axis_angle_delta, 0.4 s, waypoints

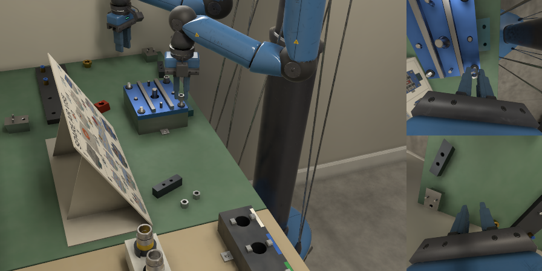R 293 -400 952, 0 0 -100, 87 50 0, 27. L 263 -11 966, 0 0 -100, -91 42 0, 16. Base. Camera 829 1117 1711, -41 -71 -58, -88 47 4

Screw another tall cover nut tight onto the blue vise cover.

left position: 0.0 0.0 -0.9; gripper: 0.7
base: 0.0 0.0 0.0
